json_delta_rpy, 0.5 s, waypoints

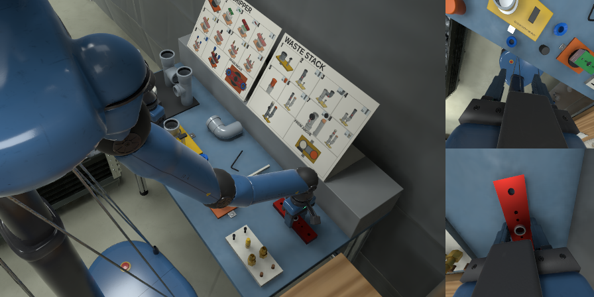R 525 -353 16, 0 0 -100, 98 -17 0, 44. L 338 131 201, 0 0 -100, 18 -98 0, 57. Base. Camera -120 -689 1204, 44 47 -77, 72 -69 0

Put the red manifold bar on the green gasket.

{"right": {"position": {"x": -28.5, "y": 60.2, "z": 86.7}, "grip": 0.36}, "base": {"forward": 0.0, "left": 0.1, "turn_left": 0.0}}
